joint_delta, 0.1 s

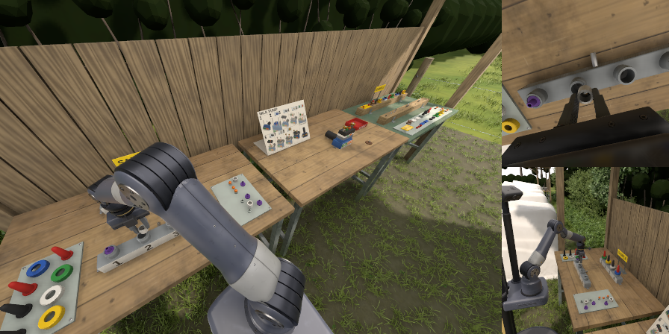R joints -32 46 70 0 64 33, 509 284 977, 0 -1 -100, 0 -100 1, 28. Torso joints 546. Base. Camera 11 109 1578, 62 -41 -67, -55 -84 0

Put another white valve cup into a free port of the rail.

R488516482502501511491 B500500500
